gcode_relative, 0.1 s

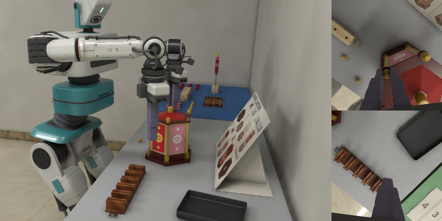R 528 -362 221, 0 0 -100, 70 -71 0, 0. L 439 68 190, 1 0 -100, 85 -53 1, 16. Base. Camera 869 -1168 559, -33 90 -28, 93 36 3

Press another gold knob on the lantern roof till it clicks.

T2 G91 G1 X0.1 Y-0.5 Z5.4 A0.0 B0.0 C0.0 S0.0
